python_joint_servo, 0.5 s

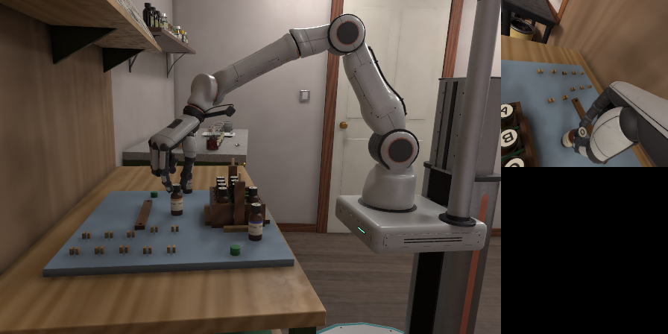R joints 8 22 96 27 49 -85, 699 19 106, 0 0 -100, 79 61 0, 9, tips 21 43 177, 22 85 178, 9 62 105, -14 57 94, -30 56 84. Torso joints 484. Base. Camera 626 1004 365, -13 -97 -21, -99 13 2
arm.servo_j([0.145, 0.390, 1.670, 0.479, 0.852, -1.480])
arm.gripper.move(0.009)
arm.move_thumb(0.021, 0.043, 0.177)
arm.move_index(0.022, 0.085, 0.178)
arm.move_middle(0.009, 0.062, 0.105)
arm.move_ring(-0.014, 0.057, 0.094)
arm.move_little(-0.030, 0.056, 0.084)
torso.move(0.484)
base.move(0.000, 0.000, 0.000)

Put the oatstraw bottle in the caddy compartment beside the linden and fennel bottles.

arm.servo_j([0.144, 0.318, 1.650, 0.394, 0.938, -1.420])
arm.gripper.move(0.000)
arm.move_thumb(0.023, 0.062, 0.171)
arm.move_index(0.025, 0.067, 0.172)
arm.move_middle(0.009, 0.061, 0.096)
arm.move_ring(-0.014, 0.057, 0.086)
arm.move_little(-0.029, 0.057, 0.078)
